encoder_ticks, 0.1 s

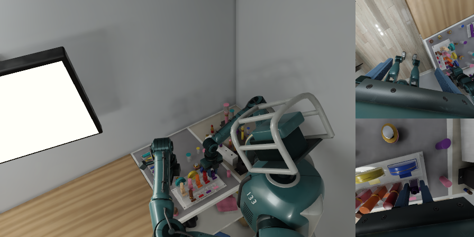R joints 19 84 -50 120 68 -67 89, 304 -380 63, 0 0 -100, -77 -64 0, 27. L joints 109 7 -85 84 108 -99 80, 415 -38 385, 0 0 -100, 0 -100 0, 110. Torso joints 460. Base. Camera 156 614 1253, 22 -75 -62, -98 -18 -13
2263,3003,1483,3418,2822,1285,3058,27,3289,2131,1086,3007,3281,918,2953,110,460,0,0,2048

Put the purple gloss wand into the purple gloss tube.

2272,3021,1494,3436,2842,1273,3059,27,3290,2131,1086,3009,3281,918,2953,110,460,0,0,2048
